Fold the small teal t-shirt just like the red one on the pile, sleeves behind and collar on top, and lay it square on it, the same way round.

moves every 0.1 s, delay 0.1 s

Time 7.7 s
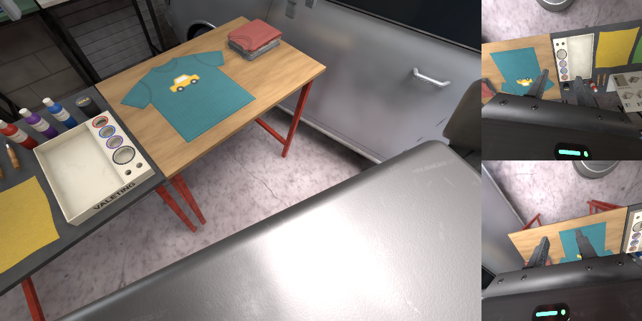C560 R530562372500600500429500430050e579487332 L417545327500600500406500467051e411478263 E475560

R488510489500481500500 L508521492500506500500
R488510488500481500500 L507521492500505500500
R488511488500481501500 L507521491500505500500
R488511488500482501500 L508521491500505500500
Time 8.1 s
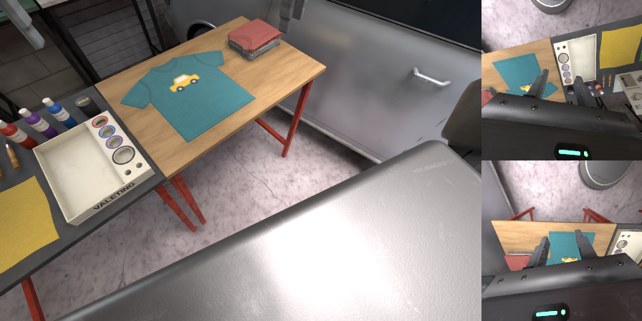C560 R526566368500600500447500415050e578487332 L420552325500600500404500473051e405479262 E475560

R488511488500482500500 L508521492500506500500
R488511488500481500500e493499501 L509522492500506499500
R488511489500481500500e493500502 L507521492500505499500
R488510489500482500500e495504505 L507521491500505500500
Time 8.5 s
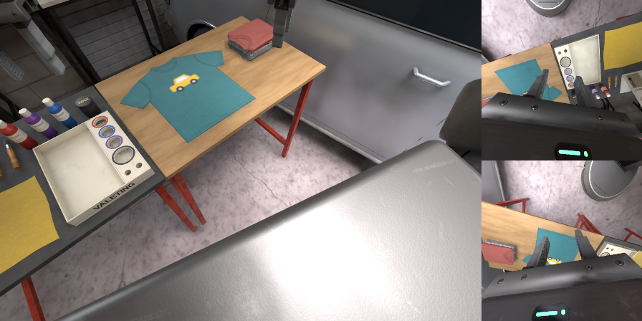C560 R522570363500600500470500405050e577488333 L423560321500600500402500481051e399483262 E475560

R488510488500481500500e495509509 L508521491500505500500
R489511488500481500500 L508521492500506500500
R489511489499481500500 L508521492500506500500
R488511488499482500500 L508521492500505500500
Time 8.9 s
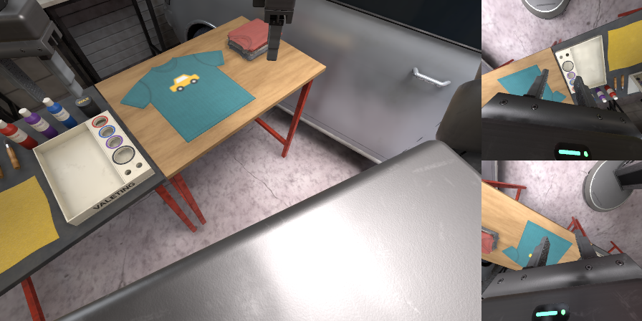C560 R517574359500600500495500400050e575490336 L426569318500600500401500488051e396486263 E475560

R487511488500482500500 L508521491500505499500
R487511488500482500500 L507521492500505499500
R488511488500481500500 L507521491500506500500
R488510489500481501500 L508521492500506500500
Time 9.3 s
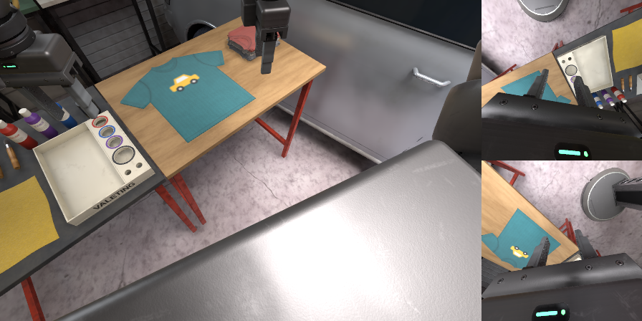C560 R512579354501600500523500403050e570491338 L429578314500600500400500496051e392491266 E475560

R488510489500481501500 L509521492500506500500
R488511488500481500500 L508521492500505500500
R489511488500482500500e486500502 L508521491500505500500
R488511488500482500500e487500501 L507521491500505500500
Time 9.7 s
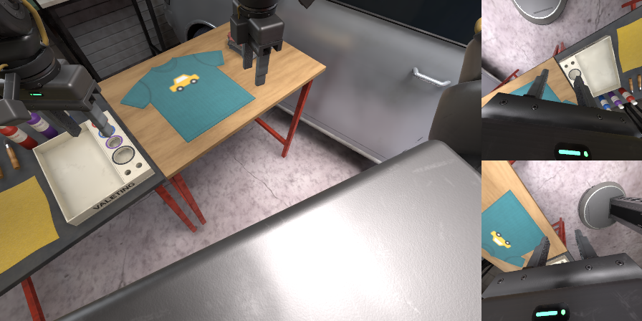C560 R507584349500600500547500412050e565492339 L432587311500600500400500504051e391495269 E475560

R488511489500482500500e487501502 L508521491500506500500
R489511489500482500500e486503503 L508520492500505500500
R491508490500485500500e489502502 L506517494500504500500
R493506493500488500500e492501501 L504513495500503500500
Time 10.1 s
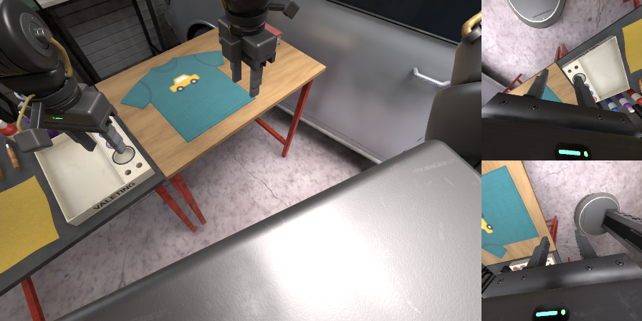C560 R503588345500600500566500425050e560493340 L435594308500600500401500510051e391499272 E475560

R495503496 L503507497
R498501498
hold
hold
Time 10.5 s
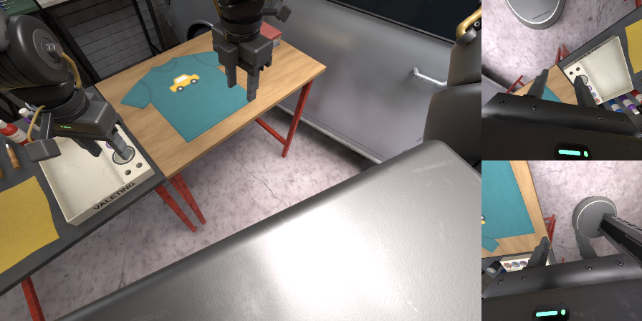C560 R501589344500600500571500429050e559493340 L436596308500600500401500512051e391500273 E475560

hold
B500500498
B501500492
B502500482
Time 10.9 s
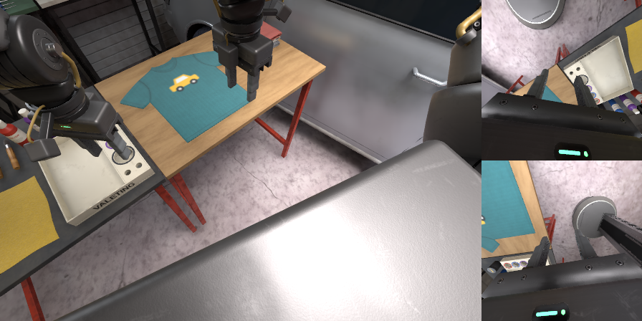C560 R501589344500600500571500429050e559493340 L436596308500600500401500512051e391500273 E475560

B504500472
R502501501 B505500462
L502500501500501500500 B506500454
R502500501 B507500446
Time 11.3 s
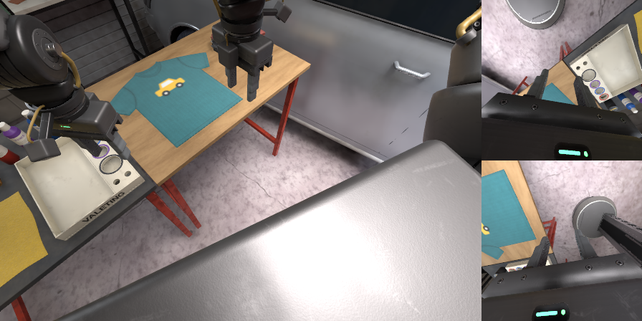C560 R502589344500600500571500429050e557493341 L436596308500600500401500512051e391500271 E475560

L501500500 B508500439
B509499432
R501500500 B509499427
B510499423
